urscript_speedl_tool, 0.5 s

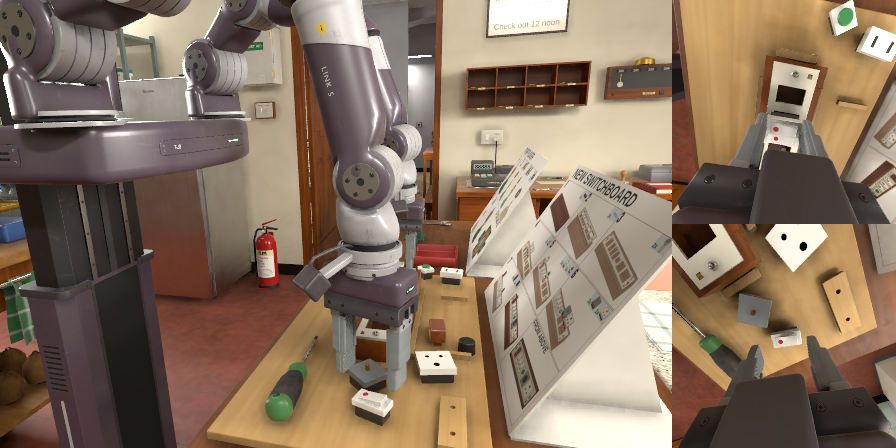R 31 285 447, -1 100 0, 83 1 -56, 58. L 104 271 771, -1 100 8, 96 3 -27, 43. Base. Camera 363, -1 24 97, 100 3 0

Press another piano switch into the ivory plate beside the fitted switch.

speedl(in_tool([0.000, 0.000, 0.000, 0.00, 0.00, 0.00]), a=5) # right
rq_move(99) # right
speedl(in_tool([-0.007, 0.006, 0.011, 0.01, -0.02, 0.00]), a=5) # left
rq_move(166) # left
set_base([0.000, 0.000, 0.000])
